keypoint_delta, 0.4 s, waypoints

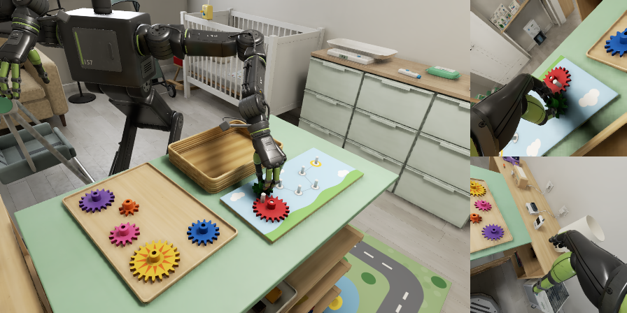R -538 320 786, 0 100 0, -18 0 -98, 96, tips 15 -12 123, 21 106 124, 4 106 125, -13 107 122, -28 104 102. L 111 551 700, 2 100 -2, -51 3 86, 16, tips 15 -30 123, 23 -62 126, 6 -59 125, -10 -43 56, -22 -42 51. Camera 605, 3 55 83, 100 -5 0

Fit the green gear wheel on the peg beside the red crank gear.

L500509501508500486493501512t502487496i498511496m500503499r500501501l500500500
